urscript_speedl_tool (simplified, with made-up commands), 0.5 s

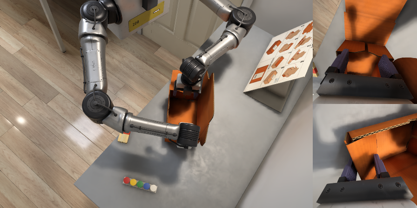R 164 977 372, 4 94 33, 10 -34 94, 45. L 182 954 567, 0 100 0, 99 0 -11, 78. Base. Camera 1893, 5 88 47, 100 -6 0

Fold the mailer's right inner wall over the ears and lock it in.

right: speedl(in_tool([0.001, -0.010, 0.046, 0.73, 0.02, 0.00]), a=5)
right: rq_move(213)
left: speedl(in_tool([0.000, 0.000, 0.000, 0.00, 0.00, 0.00]), a=5)
left: rq_move(41)
set_base([0.000, 0.000, 0.000])
